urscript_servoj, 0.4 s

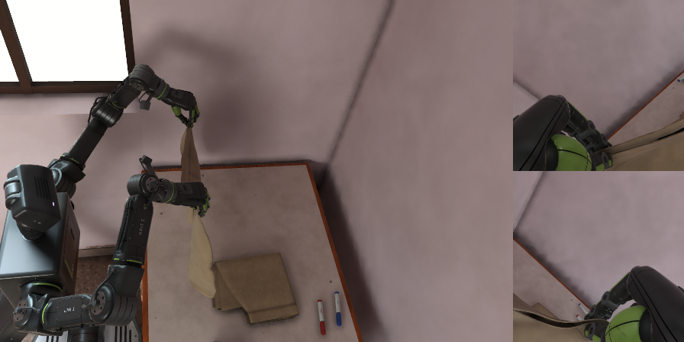R joints 133 19 -83 85 85 -85 58, 488 1 572, 25 4 -97, 95 19 25, 0, tips 16 39 125, 22 51 126, 8 51 126, -12 47 122, -28 49 110. L joints 115 57 -57 87 82 -96 19, 487 337 576, 26 -4 -97, -95 17 -26, 0, tips 16 -39 125, 22 -51 126, 5 -49 126, -13 -47 122, -28 -49 109. Torso joints 461. Base. Camera 399 -751 1673, 20 61 -77, 98 -16 13
servoj([2.3155, 0.3283, -1.4543, 1.4822, 1.4894, -1.4899, 1.0161]) # right
rq_move(255) # right
set_thumb([0.016, 0.039, 0.125]) # right
set_index([0.022, 0.051, 0.126]) # right
set_middle([0.008, 0.051, 0.126]) # right
set_ring([-0.012, 0.047, 0.122]) # right
set_little([-0.028, 0.049, 0.110]) # right
servoj([2.0086, 0.9979, -0.9863, 1.5170, 1.4357, -1.6807, 0.3295]) # left
rq_move(255) # left
set_thumb([0.016, -0.039, 0.125]) # left
set_index([0.022, -0.051, 0.126]) # left
set_middle([0.005, -0.049, 0.126]) # left
set_ring([-0.013, -0.047, 0.122]) # left
set_little([-0.028, -0.049, 0.109]) # left
set_torso([0.461])
set_base([0.000, 0.000, 0.0000])

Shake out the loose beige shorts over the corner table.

servoj([2.3155, 0.3270, -1.4541, 1.4789, 1.4897, -1.4907, 1.0142]) # right
set_thumb([0.021, 0.079, 0.102]) # right
set_index([0.019, 0.027, 0.114]) # right
set_middle([0.005, 0.037, 0.119]) # right
servoj([2.0093, 0.9974, -0.9864, 1.5165, 1.4357, -1.6817, 0.3290]) # left
set_thumb([0.021, -0.079, 0.103]) # left
set_index([0.019, -0.026, 0.114]) # left
set_middle([0.005, -0.038, 0.120]) # left
set_ring([-0.013, -0.048, 0.122]) # left
set_little([-0.028, -0.050, 0.109]) # left
set_base([0.000, 0.000, -0.0001])
